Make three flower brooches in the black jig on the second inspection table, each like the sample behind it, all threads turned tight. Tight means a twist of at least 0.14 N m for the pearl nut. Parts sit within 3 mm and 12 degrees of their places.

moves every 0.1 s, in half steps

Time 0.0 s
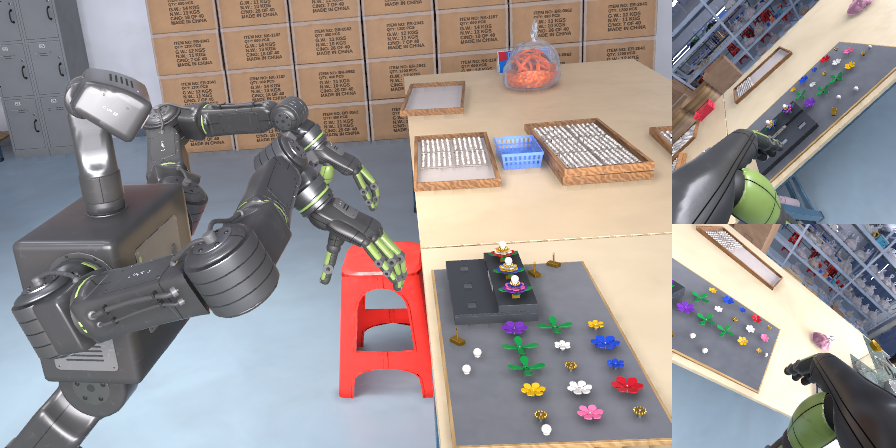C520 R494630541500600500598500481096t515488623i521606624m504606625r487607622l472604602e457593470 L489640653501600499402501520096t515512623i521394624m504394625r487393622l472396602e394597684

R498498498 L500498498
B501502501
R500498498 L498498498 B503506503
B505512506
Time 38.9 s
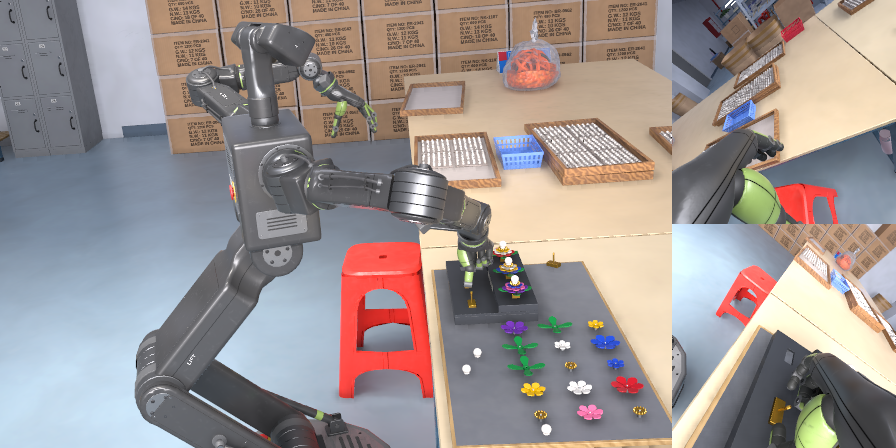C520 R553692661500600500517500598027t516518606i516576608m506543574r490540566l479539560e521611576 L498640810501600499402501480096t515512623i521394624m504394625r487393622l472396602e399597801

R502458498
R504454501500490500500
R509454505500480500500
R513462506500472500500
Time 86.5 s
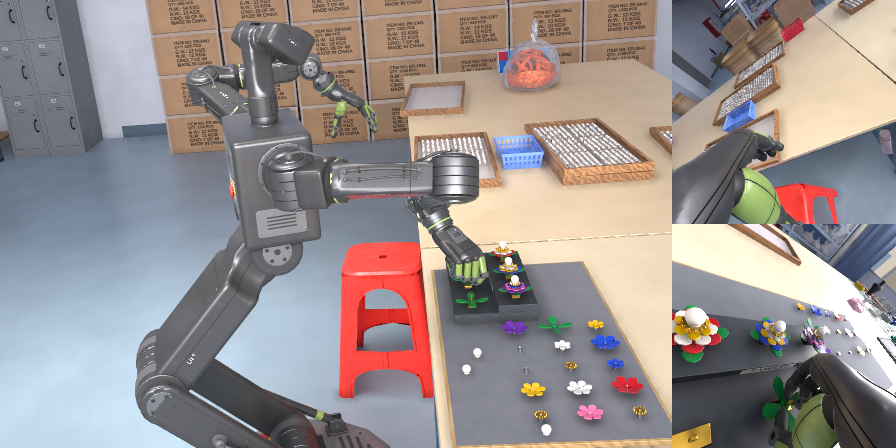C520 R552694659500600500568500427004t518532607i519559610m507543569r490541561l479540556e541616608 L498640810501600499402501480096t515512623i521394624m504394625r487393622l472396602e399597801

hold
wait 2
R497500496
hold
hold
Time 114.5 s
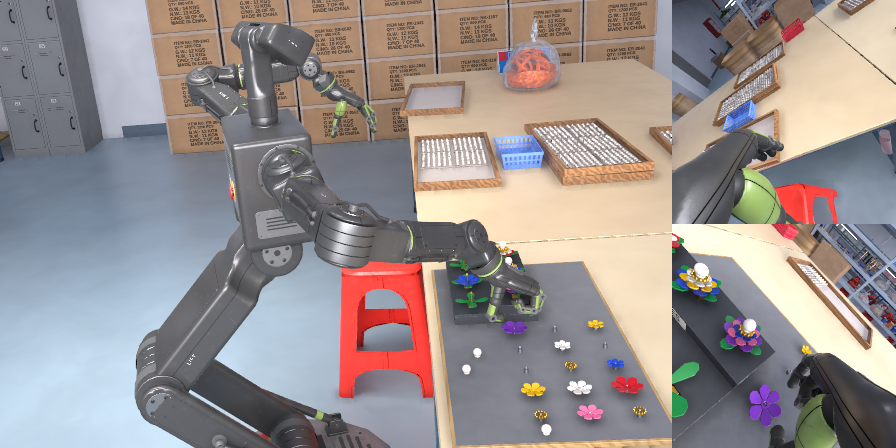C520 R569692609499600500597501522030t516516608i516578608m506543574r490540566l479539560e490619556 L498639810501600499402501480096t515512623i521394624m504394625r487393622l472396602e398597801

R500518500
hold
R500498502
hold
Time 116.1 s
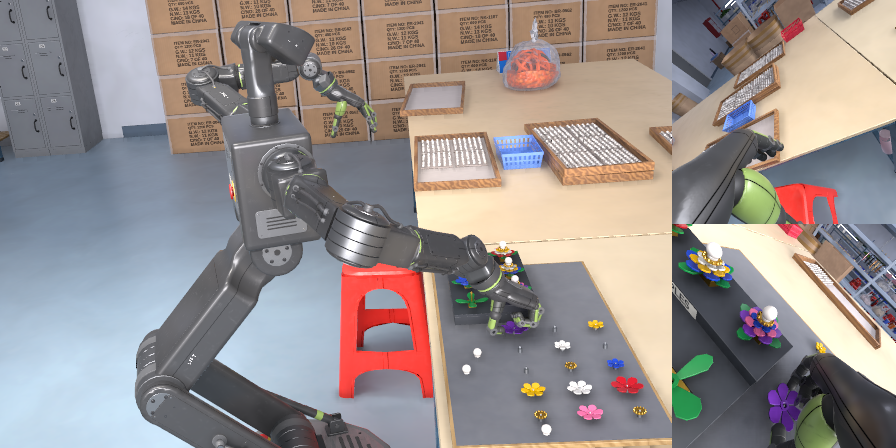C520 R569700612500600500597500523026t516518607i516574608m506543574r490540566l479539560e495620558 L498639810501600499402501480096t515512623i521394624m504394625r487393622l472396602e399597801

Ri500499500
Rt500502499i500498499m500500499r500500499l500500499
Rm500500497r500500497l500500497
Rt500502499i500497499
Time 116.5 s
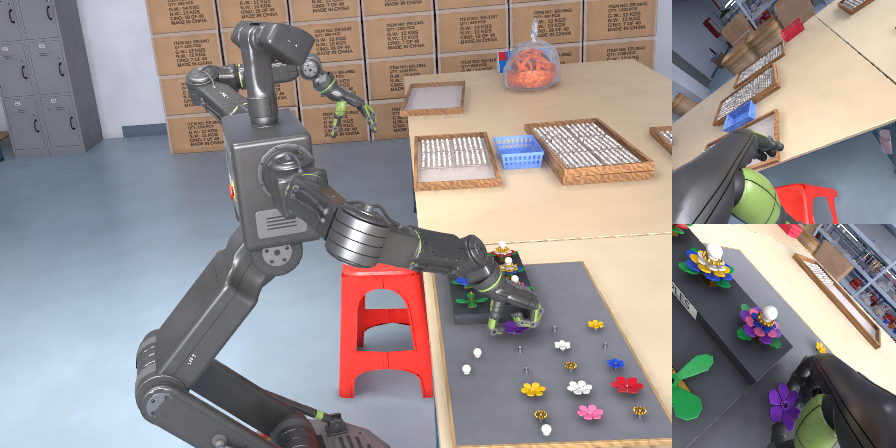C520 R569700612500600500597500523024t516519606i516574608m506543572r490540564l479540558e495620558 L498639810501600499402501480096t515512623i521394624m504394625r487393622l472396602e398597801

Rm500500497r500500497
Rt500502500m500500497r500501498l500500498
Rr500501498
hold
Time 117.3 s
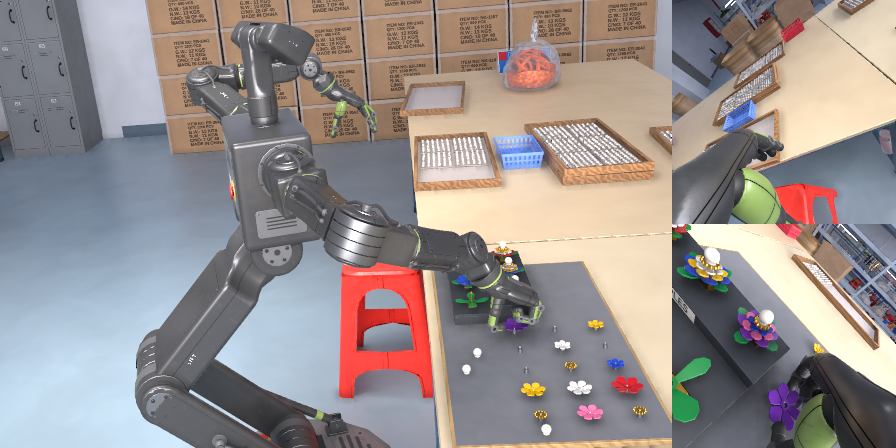C520 R570698612500600500597500523024t517519607i516574608m506543569r490541561l478540555e494620558 L498639810501600499402501480096t515512623i521394624m504394625r487393622l472396602e399597801

R500466502
R501450504
R495440509500498502500
R476448530500488502500
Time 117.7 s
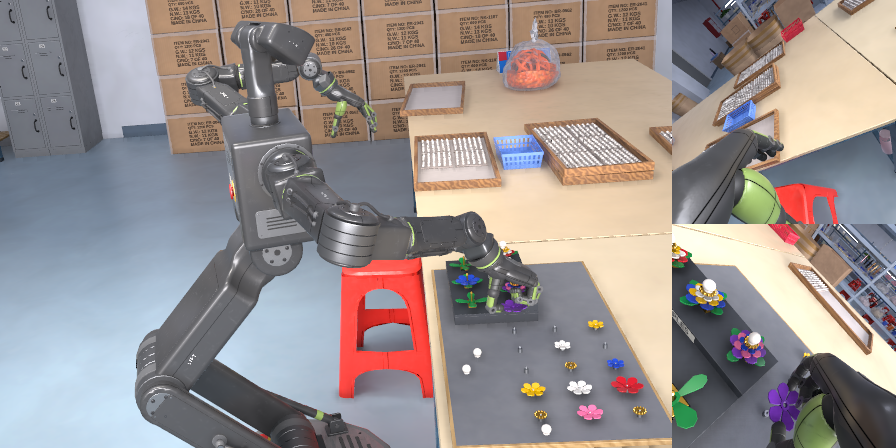C520 R568687613500600500597500525024t517519607i516574608m506543569r490541561l478540555e491619556 L498639810501600499402501480096t515512623i521394624m504394625r487393622l472396602e399597801

R456464555500476500500
R446482569500470500500
R444494569500470502500
R452502558500474502500
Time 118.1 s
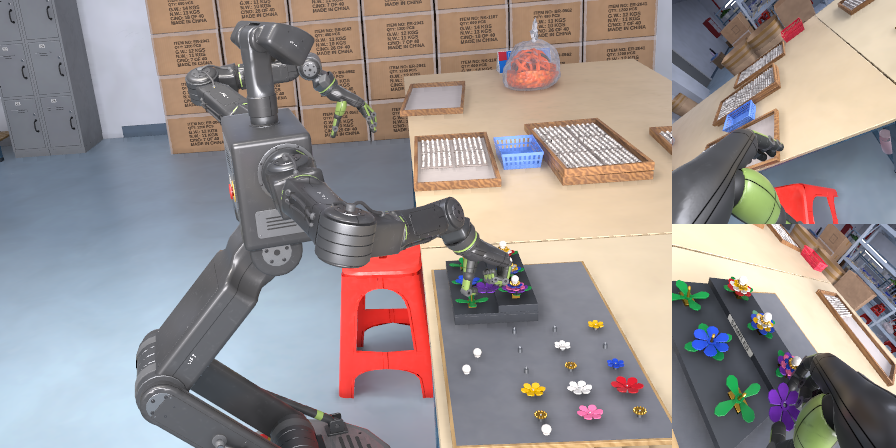C520 R556683627500600500589500545024t517519607i516574608m506543569r490541561l478540555e490619556 L498639810501600499402501480096t515512623i521394624m504394625r487393622l472396602e399597801

R468504541500480500500
R483504523
R495502507
hold
hold
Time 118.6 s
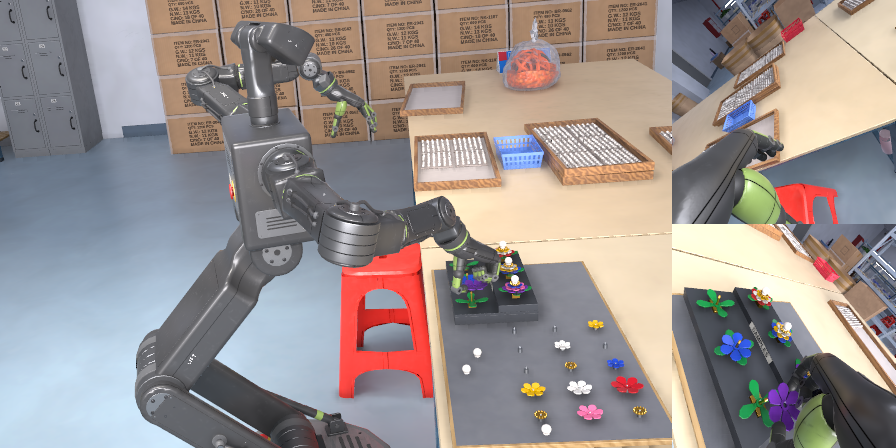C520 R553684632500600500586500550024t517519607i516574608m506543569r490541561l478540555e491619556 L498639810501600499402501480096t515512623i521394624m504394625r487393622l472396602e399597801

R500506510500498502500
R495514521
R495516521500498500500
R498514514
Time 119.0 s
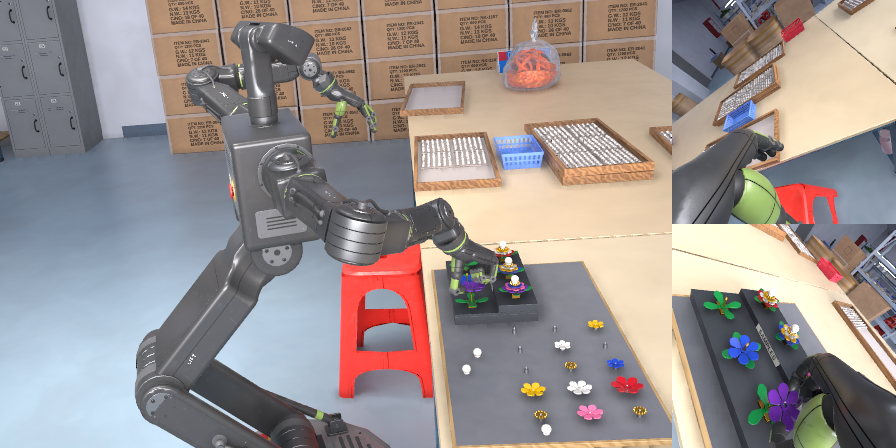C520 R552687635500600500586500552024t517519607i516574608m506543569r490541561l478540555e494619558 L498639810501600499402501480096t515512623i521394624m504394625r487393622l472396602e398597801

R499512506
R500510500
R502508500
R502510500
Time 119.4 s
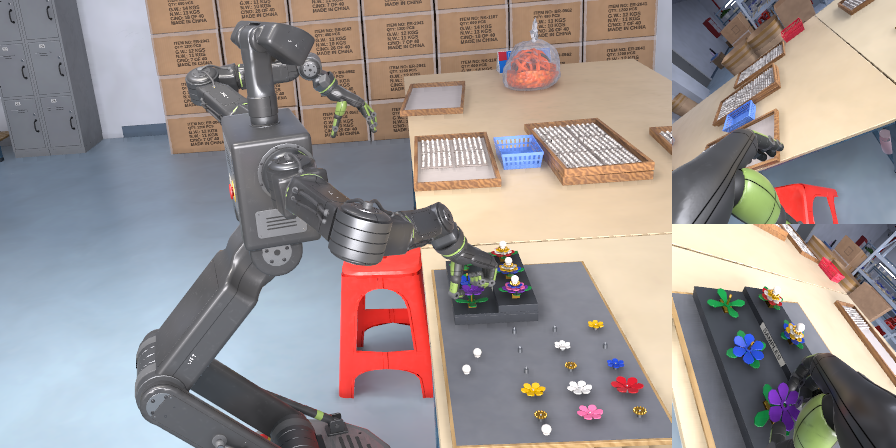C520 R552689636500600500586500552024t517519607i516574608m506543569r490541561l478540555e496620558 L498639810501600499402501480096t515512623i521394624m504394625r487393622l472396602e399597801

R500516500
R500520500e509498503
R500516500e509498503
R502506500e504498499
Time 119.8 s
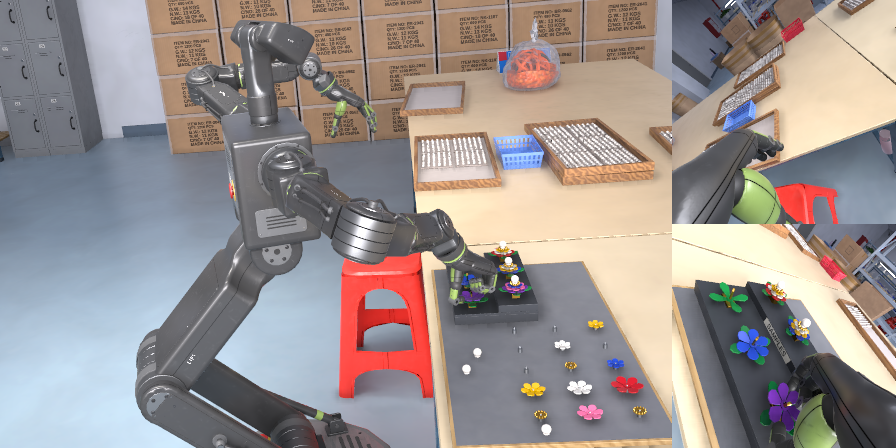C520 R552693636500600500586500552024t517519607i516574608m506543569r490541561l478540555e497619559 L498639810501600499402501480096t515512623i521394624m504394625r487393622l472396602e398596801

R502502498
hold
hold
hold
Rt499501500i500499500
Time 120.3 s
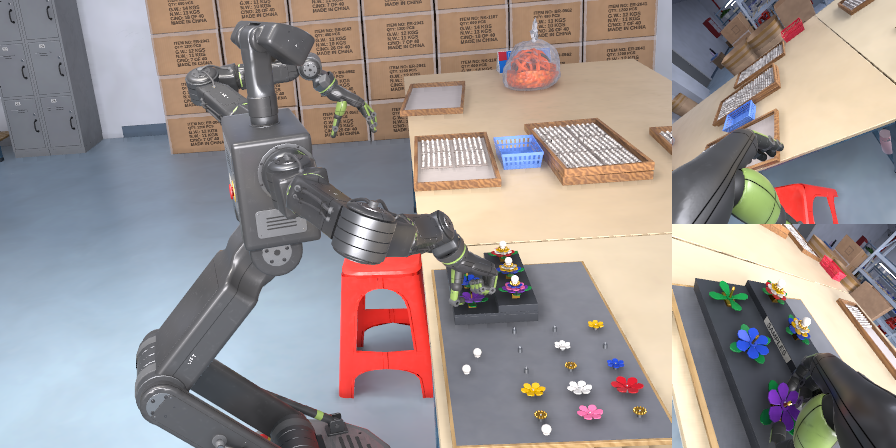C520 R552693636500600500586500552024t517519607i516574608m506543569r490541561l478540555e497619559 L498639810501600499402501480096t515512623i521394624m504394625r487393622l472396602e398597801

Rt501500500i500499500
Rt498498501i500502500
Rt499496502i500504500
hold
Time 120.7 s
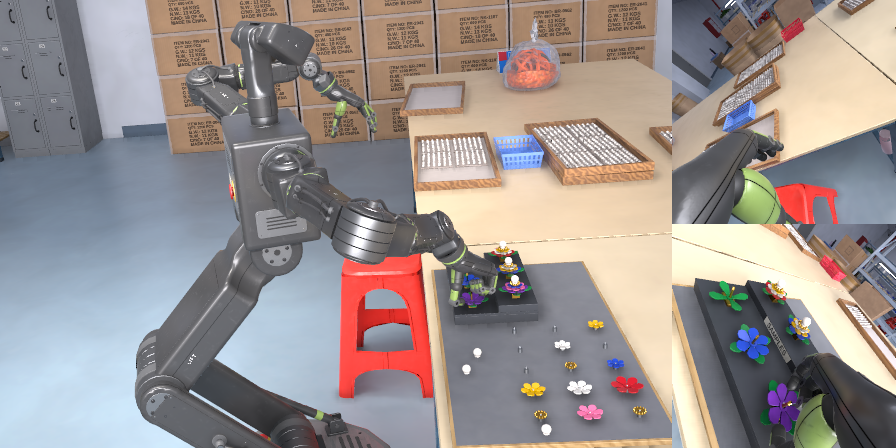C520 R552693636500600500586500552028t515516608i516577608m506543569r490541561l478540555e497619559 L498639810501600499402501480096t515512623i521394624m504394625r487393622l472396602e399597801

Rt501498500m500500501r500500501l500500501
Rm500500503r500500502l500500502
Rt500500499i499501500m500500504
Rm500500504r500500502l500500502
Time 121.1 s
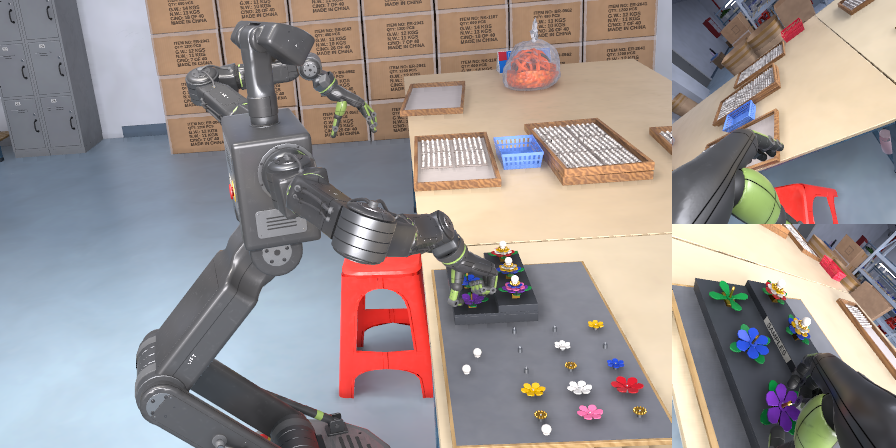C520 R552693636500600500586500552030t516515608i516578608m506543572r490541563l478540557e497619559 L498639810501600499402501480096t515512623i521394624m504394625r487393622l472396602e399597801

Rr500500502
Rr500500502l501500502
hold
hold
R500490500
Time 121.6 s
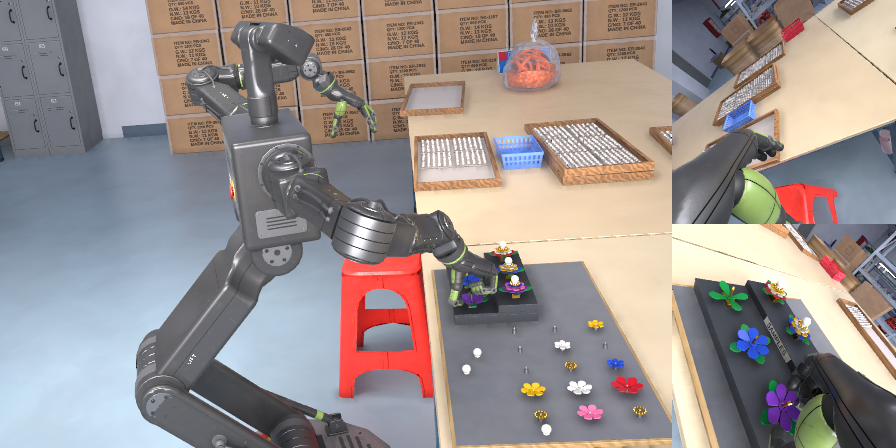C520 R552693636500600500586500552030t516515608i516579608m506543574r490541566l479540559e497619559 L498639810501600499402501480096t515512623i521394624m504394625r487393622l472396602e399597801

R500480500
R500472500
R502468498
R513464482500508500500
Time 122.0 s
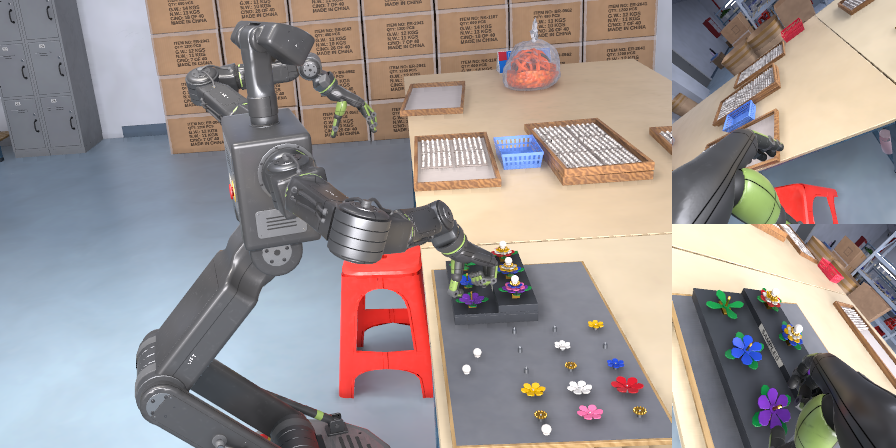C520 R552687635500600500586500551030t516515608i516579608m506543574r490541566l479540559e495619558 L498639810501600499402501480096t515512623i521394624m504394625r487393622l472396602e399597801

R525466464500518500500
R534480442500526500500
R542494431500532500500
R545500424500534500500
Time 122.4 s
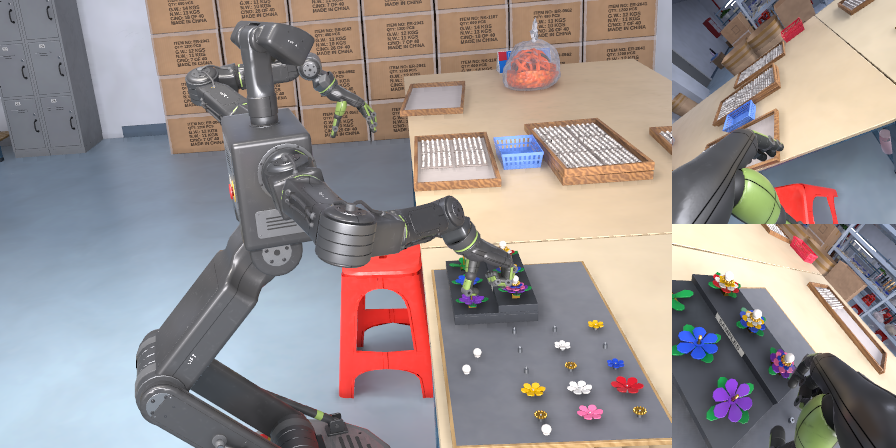C520 R560683622500600500595500532030t516515608i516579608m506543574r490541566l479540559e490619556 L498639810501600499402501480096t515512623i521394624m504394625r487393622l472396602e399597801

R545502424500534500500
R545506424500536500500
R545508424500536500500
R547506424498536500500
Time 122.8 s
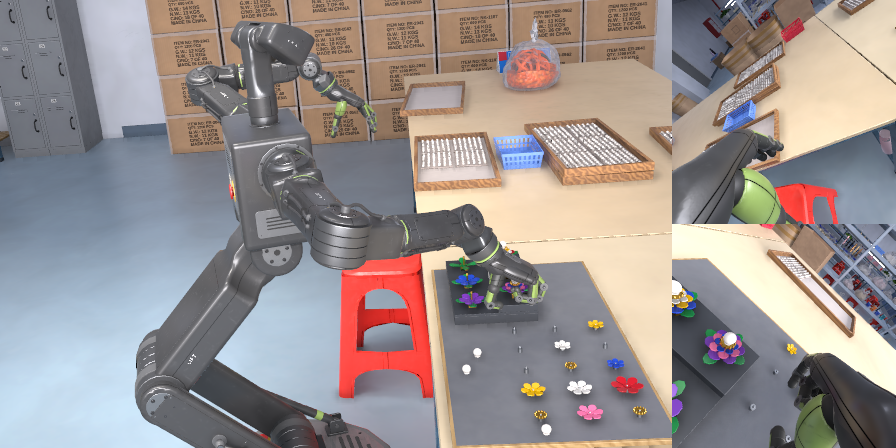C520 R570684606500600501600500506030t516515608i516579608m506543574r490541566l479540559e488619555 L498639810501600499402501480096t515512623i521394624m504394625r487393622l472396602e398597801

R547506424498534498500
R545506424498534498500
R544506427500536500500
R546508426500536500500
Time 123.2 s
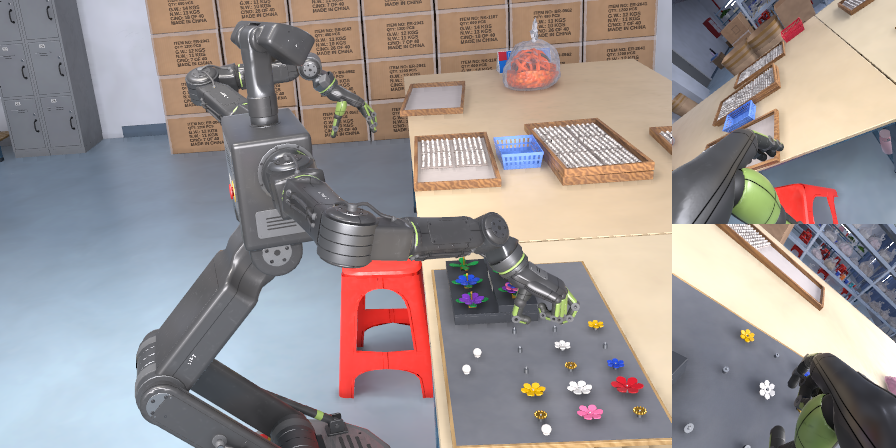C520 R580686589500600501598500479030t516515608i516579608m506543574r490541566l479540559e490619556 L498639810501600499402501480096t515512623i521394624m504394625r487393622l472396602e398597801

R546510426498534500500
R545510424498534500500e532490513 Le500500500
R545512424498534498500
R546512426498534498500
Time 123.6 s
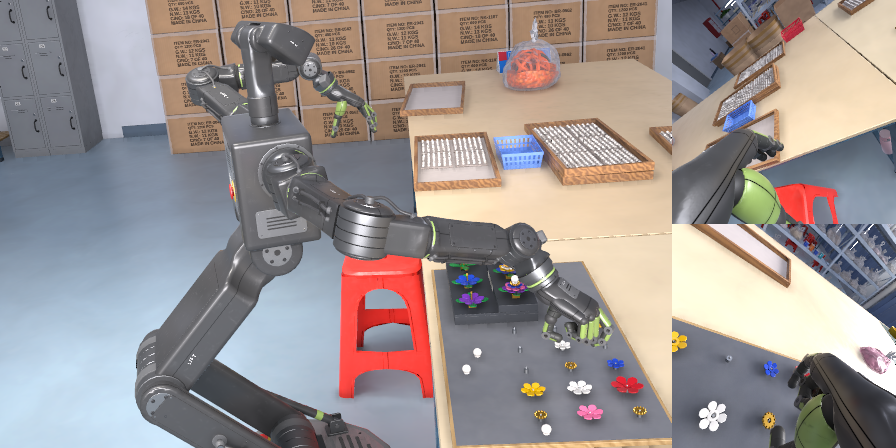C520 R590689572500600500589500454030t516515608i516579608m506543574r490541566l479540559e497618559 L498639810501600499402501480096t515512623i521394624m504394625r487393622l472396602e398597801

R544518427498536500500
R545516424500536500500
R544516427500534498500
R536514440498528498500
